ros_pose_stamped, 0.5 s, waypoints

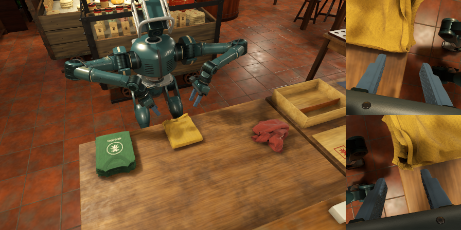R 405 -100 914, 9 44 -89, 100 -1 9, 51. L 405 114 915, 8 -44 -90, -100 0 -9, 51. Base. Camera 1263 -277 1691, -70 22 -68, 32 95 -2
right_pose: {position: {x: 0.4051, y: -0.0995, z: 0.9141}, orientation: {x: -0.684, y: -0.692, z: -0.192, w: 0.128}}
right_gripper: {position: 0.0509}
left_pose: {position: {x: 0.4049, y: 0.1136, z: 0.9146}, orientation: {x: 0.682, y: -0.695, z: 0.188, w: 0.129}}
left_gripper: {position: 0.0510}
base: {forward: 0.0000, left: 0.0000, turn_left: 0.000}

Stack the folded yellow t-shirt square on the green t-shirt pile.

right_pose: {position: {x: 0.5690, y: -0.0691, z: 0.8951}, orientation: {x: -0.694, y: -0.683, z: -0.150, w: 0.169}}
left_pose: {position: {x: 0.5694, y: 0.0791, z: 0.8960}, orientation: {x: 0.692, y: -0.686, z: 0.150, w: 0.169}}
